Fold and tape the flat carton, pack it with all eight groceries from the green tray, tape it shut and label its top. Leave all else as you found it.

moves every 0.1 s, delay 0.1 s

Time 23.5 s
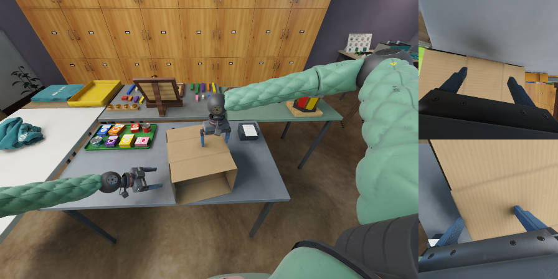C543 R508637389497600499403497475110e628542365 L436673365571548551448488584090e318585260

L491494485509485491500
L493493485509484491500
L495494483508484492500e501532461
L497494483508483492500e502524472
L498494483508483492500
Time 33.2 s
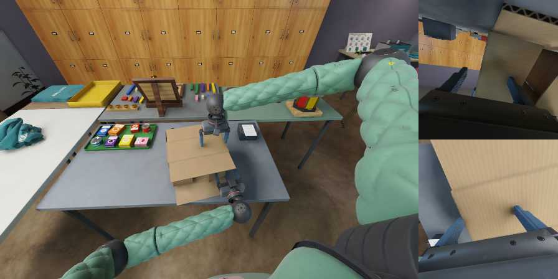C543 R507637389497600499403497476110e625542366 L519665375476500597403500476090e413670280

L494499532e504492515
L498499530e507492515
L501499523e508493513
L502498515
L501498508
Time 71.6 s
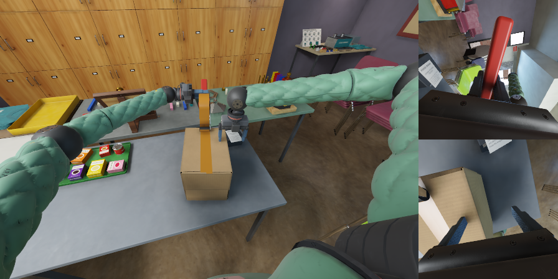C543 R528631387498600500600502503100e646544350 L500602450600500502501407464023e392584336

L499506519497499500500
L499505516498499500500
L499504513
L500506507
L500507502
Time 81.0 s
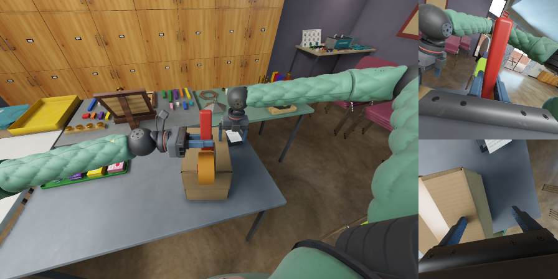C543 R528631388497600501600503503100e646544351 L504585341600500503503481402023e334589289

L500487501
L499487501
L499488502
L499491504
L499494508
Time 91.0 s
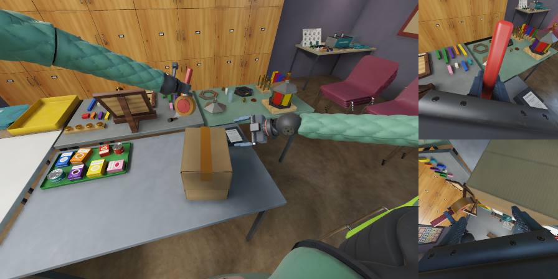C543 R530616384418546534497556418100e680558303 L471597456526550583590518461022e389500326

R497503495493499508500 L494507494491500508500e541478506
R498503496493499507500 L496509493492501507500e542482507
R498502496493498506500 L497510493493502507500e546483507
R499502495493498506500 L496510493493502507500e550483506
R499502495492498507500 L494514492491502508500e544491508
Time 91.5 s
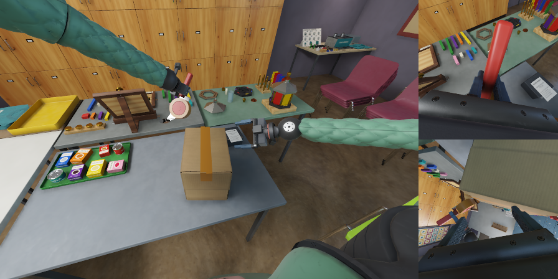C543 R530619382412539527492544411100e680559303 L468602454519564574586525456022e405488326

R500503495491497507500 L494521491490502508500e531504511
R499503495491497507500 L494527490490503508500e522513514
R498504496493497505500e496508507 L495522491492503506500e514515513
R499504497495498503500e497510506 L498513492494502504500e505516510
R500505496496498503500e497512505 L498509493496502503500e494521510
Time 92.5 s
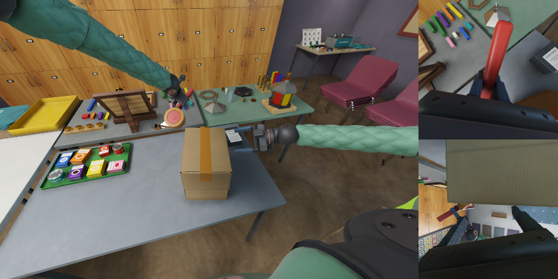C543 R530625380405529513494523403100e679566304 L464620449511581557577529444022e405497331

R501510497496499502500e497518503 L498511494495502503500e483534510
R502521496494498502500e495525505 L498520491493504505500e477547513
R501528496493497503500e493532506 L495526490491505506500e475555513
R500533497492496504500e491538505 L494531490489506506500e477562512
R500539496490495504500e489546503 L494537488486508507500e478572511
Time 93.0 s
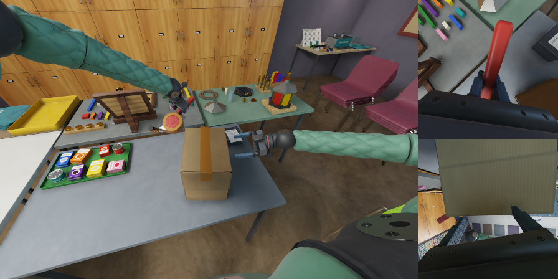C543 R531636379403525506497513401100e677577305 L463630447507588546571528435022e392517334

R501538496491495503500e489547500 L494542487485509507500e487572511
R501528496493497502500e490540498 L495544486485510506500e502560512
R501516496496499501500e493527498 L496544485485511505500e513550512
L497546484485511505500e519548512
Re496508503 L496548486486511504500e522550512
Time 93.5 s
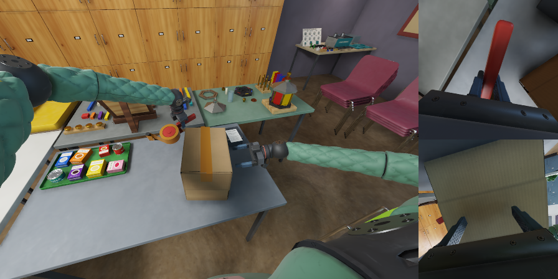C543 R532652378402521498502500400100e675591302 L460655440504598519554514417022e390544338

Re496507503 L496550488487510503500e524551511
L496548490490508503500e524549508
L497539494494505503500e524541507
L499528496496503502500e521531504
L499518497e518525504
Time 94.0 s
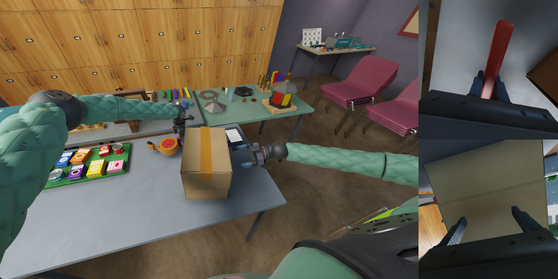C543 R532651378402521498502500400100e675591302 L459681435501600501540501409022e398563341

L499510498e514519502
L499504499e514514503
L500501499
hold
hold
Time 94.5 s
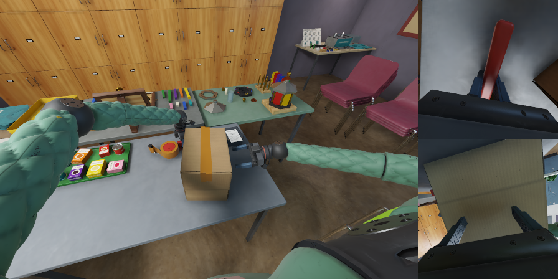C543 R531651378402521498502500400100e674592303 L459686435499600500540500408022e400566342

hold
L500499498501500499540
L500499498501500499540
L499498498500500499540
R500499499 L499498499500500499540
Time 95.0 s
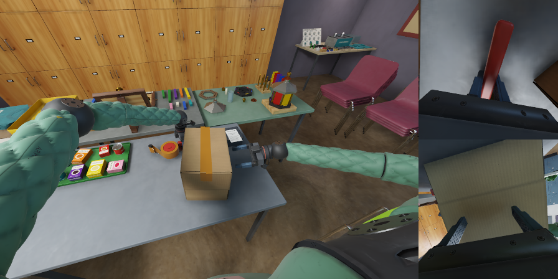C543 R531651378402521498502500400100e674592303 L459686435499600501540501408042e399566342

L500498499500500499540
L500499499500500499538
hold
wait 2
L500497498
hold
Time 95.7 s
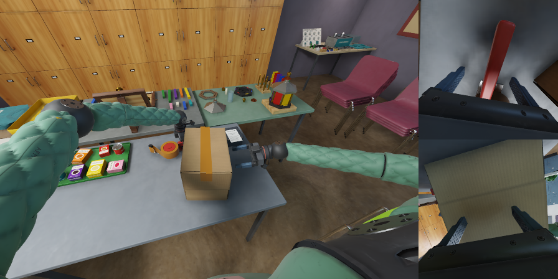C543 R532652378402521498502500400100e674592303 L459686435500600500540500408100e399567341

hold
L499497499
L499492499
L499484498
L498471498
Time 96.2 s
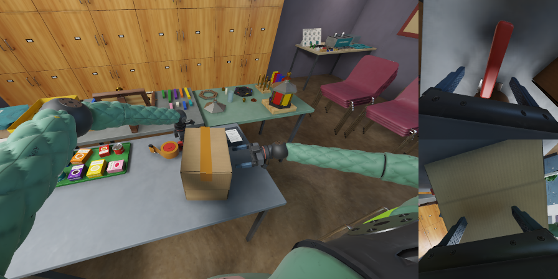C543 R532652378402521498502500400100e674592303 L459683435501600500540500408100e398565341

L496460497501500498500e493481499
L490458493501501494500
L483465489500503490500
L475476485501504486500
L472485482501505483500e453515476
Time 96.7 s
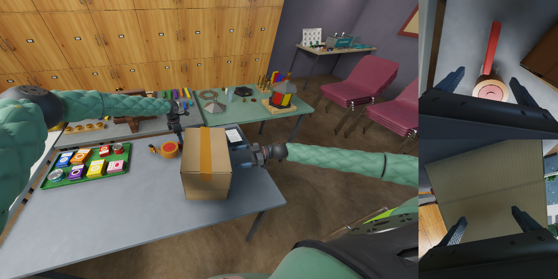C543 R531652378402521498502500400100e674592303 L452666431514599502536496407100e380556335

L470491479502505482500e451521471
L472492477502505482500e453526468
L474493474502505481500e457529468
L478493471502505481500
R500498499 L482492469503505482500
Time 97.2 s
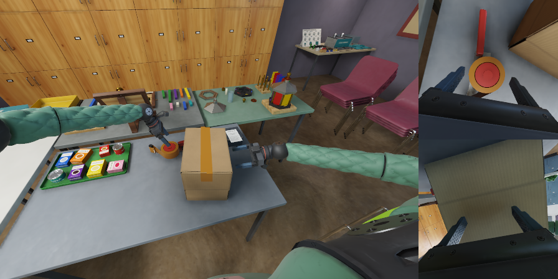C543 R532652378402521498502500400100e675592303 L439662419546589502525489404100e353565316

L487493466504504482500
L495493463504504481500e472533465
L502492462504504481500
L511491464504504482500
L517492465504504482500e489535474
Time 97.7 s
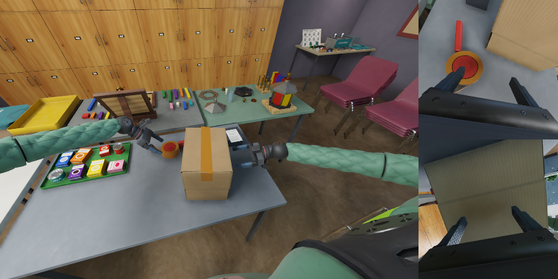C543 R532651379402521498502500400100e675592303 L437658401573568504514490401100e336581295

L523492467504504481500e493536476
L526491468505503481500e497539478
L529490471505503482500e501540480
L530491474505503482500e505541483
L531492476505502482500e509541486
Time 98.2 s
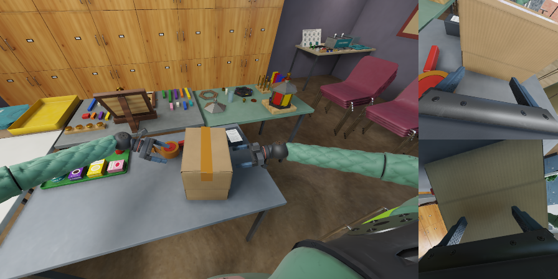C543 R532651379402521498502500400100e675592303 L451653385592540503505496400100e332599281

L529491479505502483500e512544486
L523493483504501487500e513541487
L515495488502501492500e512533491
L507496494501500496500e509518497
Le506509501
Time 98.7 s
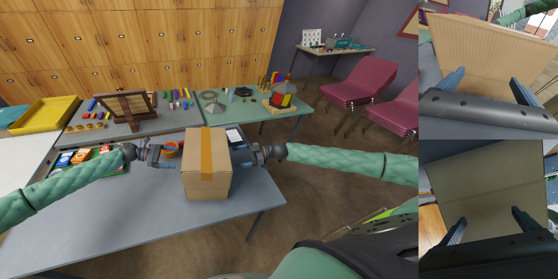C543 R532652379402521498502500400100e675592304 L462651378598521503503501400100e336615274

L499499499500500499500
L499499499
R499498499 L500498499
R492497498500499500500e494514503 L508499498
R484497498e491523503 L516499498
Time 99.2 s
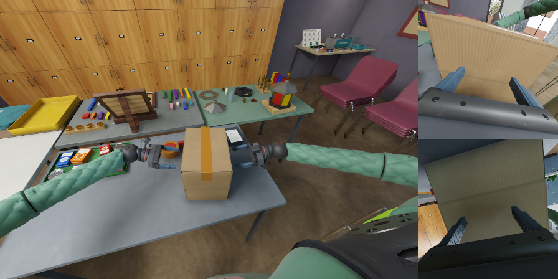C543 R531651379402521497503500400100e674594304 L463651378598521503503501400100e337616275

R481498499e489527503 L520499498
R482497499e489526502 L519499499
R486498498e490523501 L515499498
R491498498e492517501 L509499498
R495498498e495511501 L504499498
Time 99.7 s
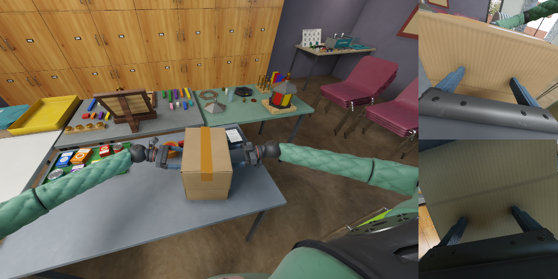C543 R524651379402521497503500400100e671603303 L471651377598521503503500400101e339617278

hold
hold
hold
R495484497495500501500e497506501 L504484498496500499500
R495471497490500501500e497507499 L504471498490500498500e501492509
R495469497485500501500e496508500 L505469498486500498500e503497508
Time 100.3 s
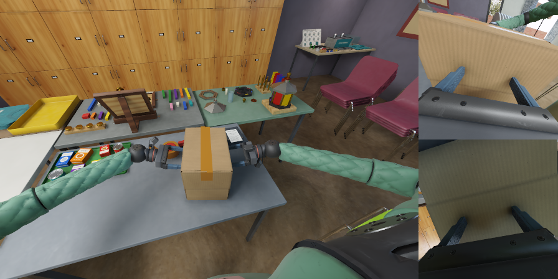C543 R524647379402520496503495400100e671603302 L471647377598520502503496400101e338615278

R496476497482501502500e495511501 L505476498483500497500e507506506
R495480498481501502500e493516500 L505480499481499496500e508509505
R495482499480501502500e491520499 L504482499481499496500e507506506
R495484498481501502500e492518500 L504484499481499497500e508509504
R495486497481501502500e491520498 L504486498481499497500e509511503
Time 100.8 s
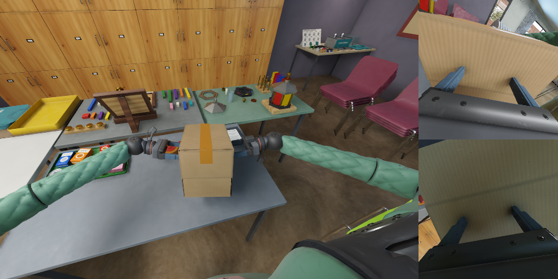C543 R523636379402515491503463407100e670607300 L471636377599514497503463407101e340617279

R495489497481501502500e489524496 L505489498481498497500e511515501
R496492497481502501500e490522497 L505491498481498497500e511515501
R495494498480502501500e489523497 L505495498481498497500e512518500
R495497498480502501500e487527495 L504497499481498497500e510514501
R495499498481502501500e487526495 L504499499481498497500e509512502
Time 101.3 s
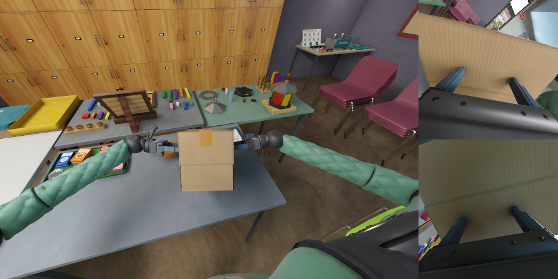C543 R523632379401508489502432426100e667617296 L471632377600508496502433426101e343624277

R495501497481502501500e488523495 L504501499481498498500e511515500
R495503498481502501500e489521496 L504503498481498498500
R495503498480502501500e491515499 L504504498480498498500e510513499
R495504498480502500500e491516497 L504504498480498498500e510515498
R496503497481502500500e491516496 L505504498481498498500e509512499
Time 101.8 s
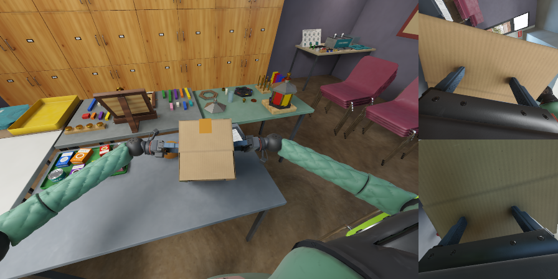C543 R523634379400503491501411455100e664625292 L471634377600503498501411455101e345630273

R496503497482502500500e490519495 L505503498481498498500e509512499
R495503498481502500500e491514497 L504503499481498499500e508511499
R495504498481502500500e493510499 L504504498481498499500e505505501
R495503498481503500500e493511498 L504503499481498499500e505506501
R496503497481503499500e495507499 L504503498481498499500e507509499
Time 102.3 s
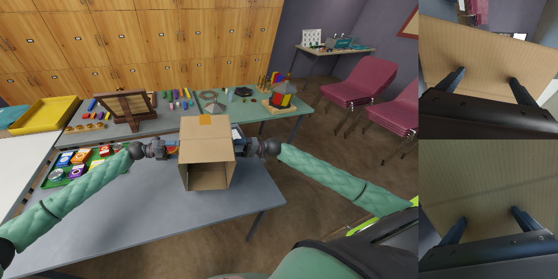C543 R523637379400500496500401489100e663630287 L471637377600500502500401488101e346633271

R496503497480502499500e498502503 L504504498480498499500
R496503498481502499500e496504502 L504503498481497499500
R496503498481503499500e496505501 L504504499481497500500e502502502
R496503498481503499500 L504503499481498500500e505506500
R496503498481502498500e499499505 L504504498481498500500
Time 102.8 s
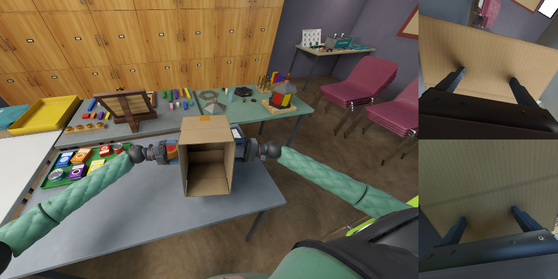C543 R523639379400501500499403525100e664629286 L471639378600501507499403524101e346634269

R496503498481502498500e497502503 L504503498481497500500
R495503498481503498500 L503504498481497500500
R495503498481503498500 L503503499481498501500e499494507
R496503498481502498500e501495508 L504503499481498501500e503501505
R496504498481502498500e498501505 L505504498481498501500e502499505
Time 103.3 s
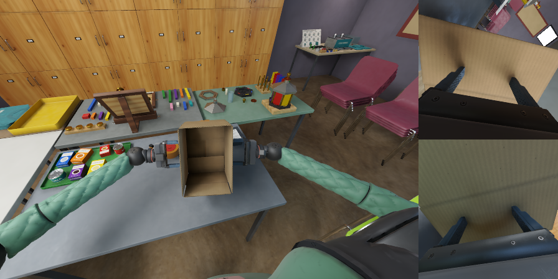C543 R523642379400505504498418557100e666625287 L471642378599504510498418557101e344631269

R496505498481502497500e500496509 L504504498481498501500
R496506498481502497500e502490513 L504505498481499501500
R496508497481502497500e502488515 L504508498480499501500
R496509498481502497500e501488516 L504510499480499501500
R496511498481501497500e499489517 L504511499481499502500
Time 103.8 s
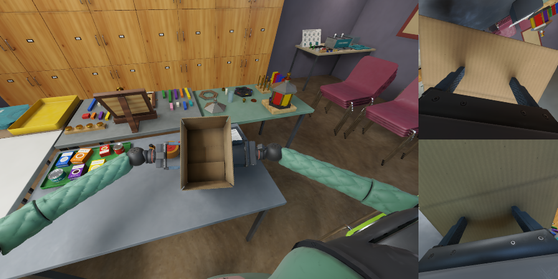C543 R523646379401511504497443582100e668619291 L471646377599510510497443582101e341625272

R496513498481501497500 L504513498481499502500e505500508
R496515498481501497500 L504515498481499502500e508505507
R496516498481501496500 L504517498481499502500
R496517498481501496500 L504517499481499502500
R496519498481500497500 L504519499481500502500
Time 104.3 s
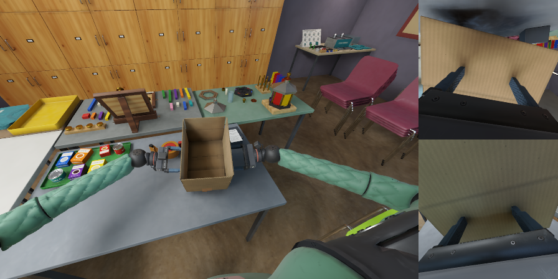C543 R523655379402517501497476597100e669614297 L471655377598517508497475597101e341624275

R496520498482500497500 L504520499482500502500
R496517497487500497500 L504517498487500501500
R496514497492500498500 L504514498493500501500
R496511497 L504511498497500500500
R496509498 L504509499
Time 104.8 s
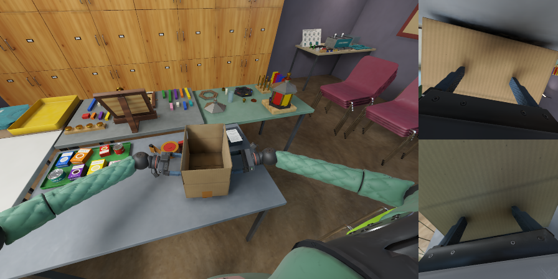C543 R524665379402521497497500600100e667615299 L471665377598521503497499600101e343624277

R496505498 L504505499
L504501499
hold
hold
R502494498500500500510 L497494498500500500480
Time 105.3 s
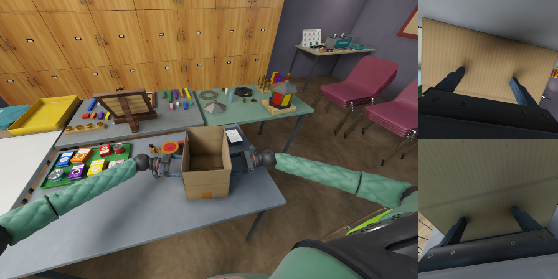C543 R524667379402521497497500600100e666616299 L471667377598520503497499600101e344625277

R509489499e502499497 L489490498e497499497
R519485499503499499500e507495492 L476486498503500502500e493499490
R525483499506498498500 L467486498506501504500
R521483500510498496500 L466490497509502506500
R515485500514496495500 L466495498512504508500
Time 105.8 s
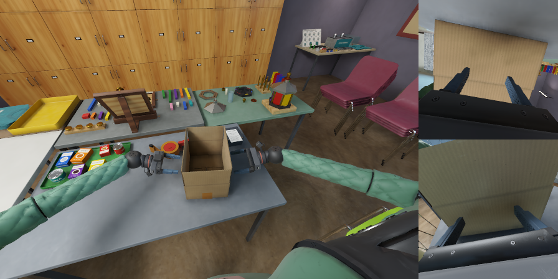C543 R533660379403525497495491599110e672608296 L459662377597526504499491600081e337621272

R511488499516495494500 L467499499514505509500
R509490500516495493500 L469500500515505510500
R509490499517494493500 L469501498516506511500e490484497
R508489499517494493500 L469501498516507511500e491485498
R509489499517493493500 L468501498516507511500e491486497
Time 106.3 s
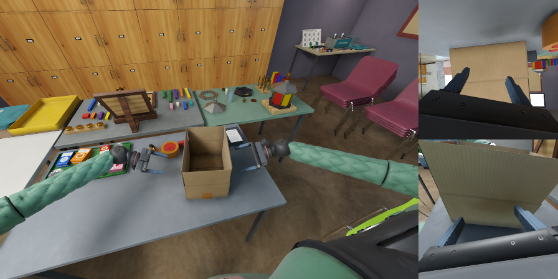C543 R538655379407538497482463591110e676597297 L442663377591542503513464592081e331613267

R508490499516493493500 L469501498514508510500
R508490499516492493500 L468501498514509510500
R509490499516492493500 L467501499514509511500
R509489498516491493500 L468501499514509511500
R509489498516491493500 L469500498513510510500
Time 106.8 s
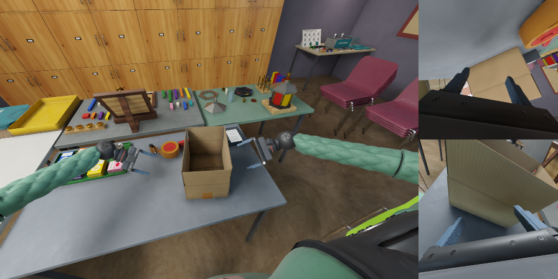C543 R543651379414550497463442573110e679586298 L425664377581558503536446576081e326606264

R509489499516491493500 L468501498513511510500e494487499
R509489499515490493500 L468500498513511511500e495488500
R509489499515489492500 L467500498513511511500e495489499
R509490499514489492500 L468501498512512511500
R509490499514489493500 L469501499511512510500
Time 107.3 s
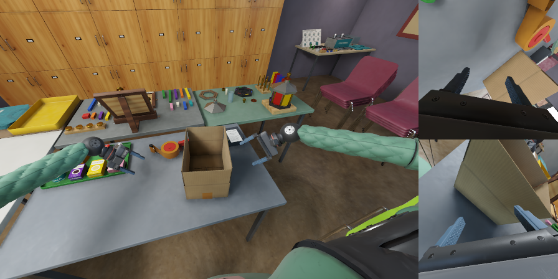C543 R548646380422563497443432545110e681576299 L408665377569572503560440552081e322599260

R509489499514489493500 L468501498511513510500
R509489499513489493500 L468500498510513511500
R509489499513488493500 L468500498510513511500
R509490499512487493500 L469500498509513510500
R509489499512487493500 L467500498509514510500e498491503
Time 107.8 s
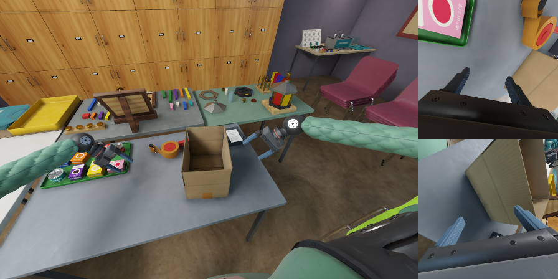C543 R553641380432573498427433513110e682568300 L391666376555584502581446523081e319594258

R509489498512487493500 L468500499508514510500e498490503
R509489498512486492500 L468500498508515511500e499493503
R510489499511486492500 L468500498507515511500e499494502
R510489499510486493500 L468500498506515510500e499494503
R510489499510485493500 L467500498506516510500e499494503
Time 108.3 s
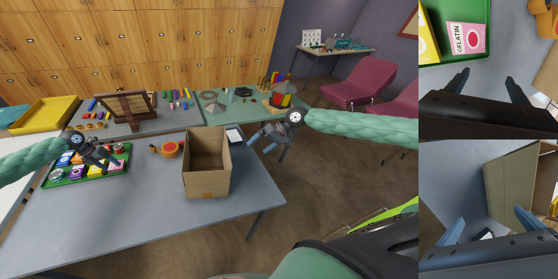C543 R558636380443582498420444480110e683562300 L374666376539592502592462492081e317589256

R509489499510485493500 L468500498506516510500e499493502
R509489498510485493500 L468500498505516511500e500495503
R509489498509485492500 L467500499504516511500e500494504
R510489499508485492500 L467500498504516510500
R510488499508484493500 L468499498503516510500
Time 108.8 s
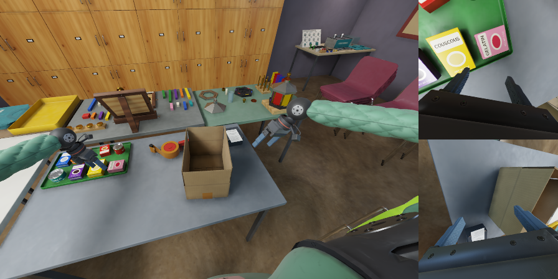C543 R563630380456590498423461448110e683560300 L356667376521598502590481461081e315585255

R510489498508484493500 L468500498502516510500
R510489498507483492500 L466499499502517511500
R510488499507483492500 L466499498501517511500
R509488499506484493500 L468499498501517510500
R510489499506484492500 L468500498500517510500
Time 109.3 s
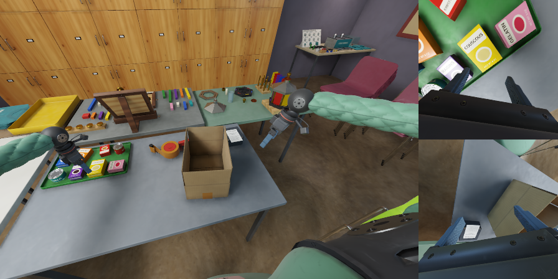C543 R569625380469595499440479423110e683560300 L339667376503600501575499434081e315582254

R510489499505483492500 L467499498499517510500e501494506
R510489499505482492500 L468499499499517510500
R510488499504482492500 L467499498498517510500
R510488498504483492500 L468499498497516510500
R510488498503483493500 L468498498497516510500
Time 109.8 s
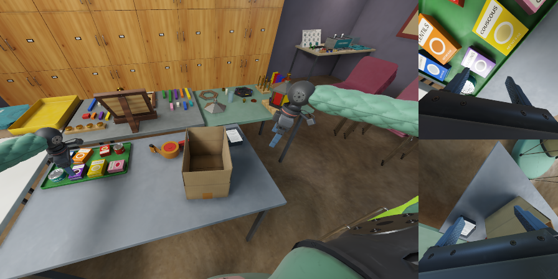C543 R574620381484599499466494406110e682563301 L321668375484599500550508414081e314579254

R511488499503483493500 L468498498497517510500
R510489499502483492500 L468498498496517510500
R509489498502484492500e494519510 L468499498495516510500e502496510
R509490499501485493500 L467499499495516510500e502495510
R507492499501489495500 L470497499495514510500
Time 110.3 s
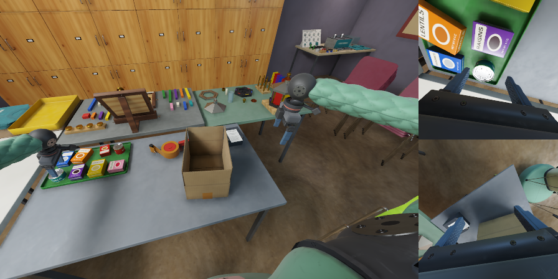C543 R579614381497600500496500400110e681565303 L304667375467594500519506402081e314576255

R505495498500492497500 L473498498494513509500
R503497498500496498500 L480498499495510507500
L487498499497507504500
L493499498499503502500
hold
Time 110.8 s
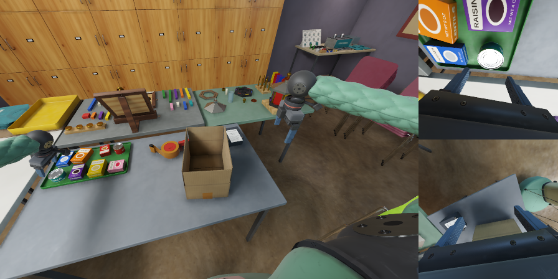C543 R580613381500600500503500400110e681566304 L294667375457590499503500400081e314575255

hold
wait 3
R502499498 L501498500
hold
hold
L500499498
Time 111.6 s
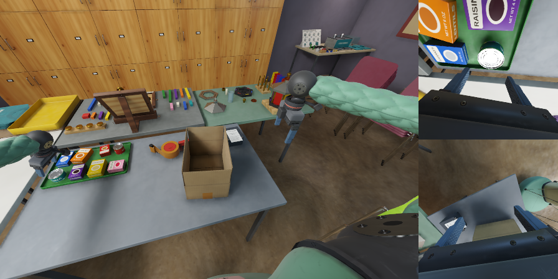C543 R581613381500600500503500400110e681565304 L294667375456590499503501400081e314575256

hold
L500499499
Le503494512
Le502483513
Le503479517
Le503481515
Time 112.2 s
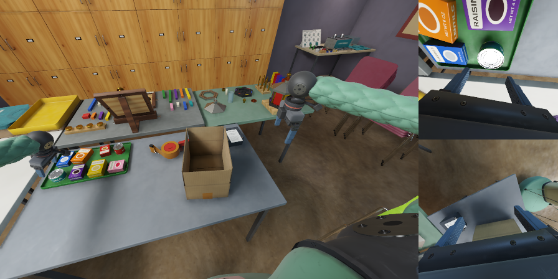C543 R581613381500600500503500400110e681565304 L294667375456590499503501400081e314568258

Le504480516
Le505481517
Le506479518
Le507480520
Le507480520
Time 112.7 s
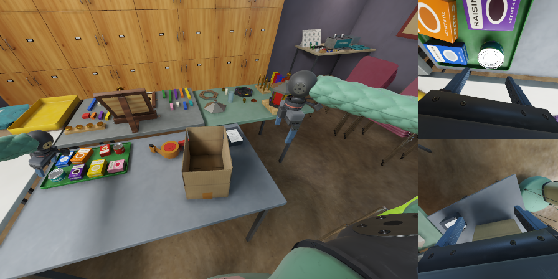C543 R581613381500600500503500400110e681565303 L294667375456590499503501400081e315556264

Re496513506 Le509480521
Le510480522
Le511481524
Le512480523
Le513481524
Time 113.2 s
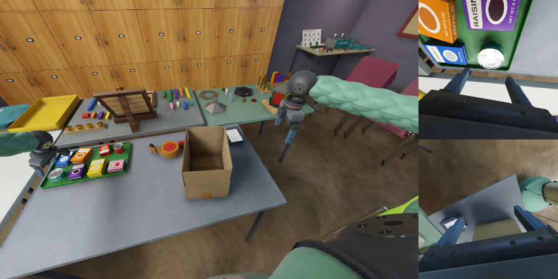C543 R581613380500600500503500400110e681564303 L294667375456590499503501400081e319543271

Le515481526
R500498499 Le513486521
hold
hold
hold
